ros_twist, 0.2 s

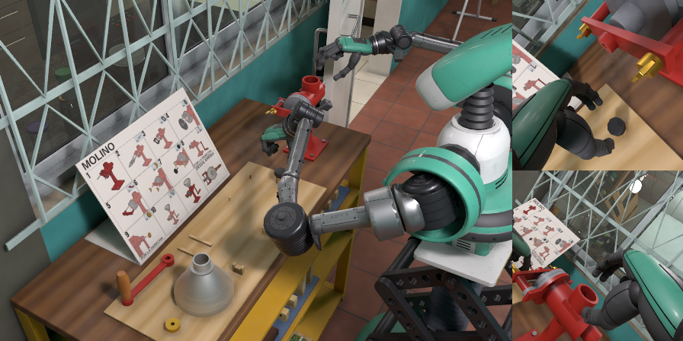R 516 -178 284, 46 39 -80, 61 52 60, 50, tips 15 15 124, 24 79 125, 6 80 125, -10 40 66, -21 39 59. L 522 52 107, -1 -3 -100, -99 12 0, 55, tips 15 -12 125, 23 -82 126, 7 -82 125, -10 -40 66, -22 -39 60. Base. Camera -166 1081 1024, 47 -63 -62, -80 -60 0

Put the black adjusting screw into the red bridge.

right_twist: {linear: {x: 0.000, y: 0.000, z: 0.000}, angular: {x: 0.00, y: 0.00, z: 0.00}}
right_gripper: {position: 0.050}
right_thumb: {thumb_x: 0.000, thumb_y: 0.000, thumb_z: 0.000}
right_index: {index_x: 0.000, index_y: 0.000, index_z: 0.000}
right_middle: {middle_x: 0.000, middle_y: 0.000, middle_z: 0.000}
right_ring: {ring_x: 0.000, ring_y: 0.000, ring_z: 0.000}
right_little: {little_x: 0.000, little_y: 0.000, little_z: 0.000}
left_twist: {linear: {x: 0.003, y: -0.010, z: -0.019}, angular: {x: 0.06, y: -0.02, z: -0.05}}
left_gripper: {position: 0.055}
left_thumb: {thumb_x: 0.000, thumb_y: 0.000, thumb_z: 0.000}
left_index: {index_x: 0.000, index_y: 0.000, index_z: 0.000}
left_middle: {middle_x: 0.000, middle_y: 0.000, middle_z: 0.000}
left_ring: {ring_x: 0.000, ring_y: 0.000, ring_z: 0.000}
left_little: {little_x: 0.000, little_y: 0.000, little_z: 0.000}
cmd_vel: {linear: {x: 0.000, y: 0.000}, angular: {z: 0.00}}
